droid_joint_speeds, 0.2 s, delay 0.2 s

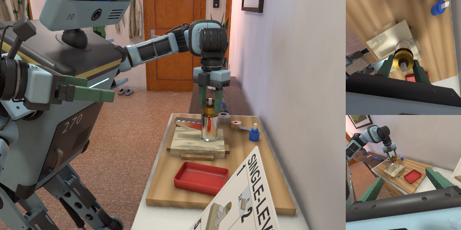R joints 57 48 37 144 -69 89 11, 329 -264 325, 56 78 -29, 81 -58 1, 110. L joints 136 34 -94 101 106 -93 -53, 492 141 167, 0 -1 -100, 86 -50 1, 49. Torso joints 390. Base. Camera 621 -723 470, -26 90 -36, 96 28 -1

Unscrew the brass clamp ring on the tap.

[-0.01, -0.01, 0.01, 0.01, 0.00, 0.00, 0.00, 0.00, 0.14, -0.01, -0.18, 0.01, 0.10, 0.11, 2.00, 0.64, 0.002, 0.000, 0.000, 0.00]
